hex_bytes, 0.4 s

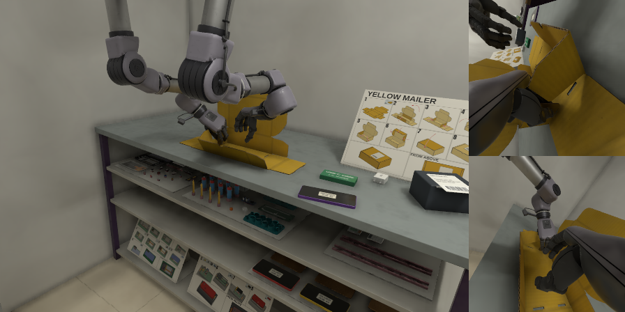R 41 295 1046, -25 93 28, -44 -36 82, 48, tips 15 15 124, 23 79 126, 5 78 126, -14 78 122, -35 78 109. L -45 380 1233, 32 84 45, -80 -2 60, 0, tips 13 -39 124, 21 -51 125, 5 -50 122, -12 -43 55, -28 -40 50. Base. Camera 406, 1 34 94, 100 -3 0

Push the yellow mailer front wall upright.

9356769DD76C8818B482D8008008007FB7F1801800800800800800800800800800800800800800800800FFF800800800800800800800800800800800800800800800800800800
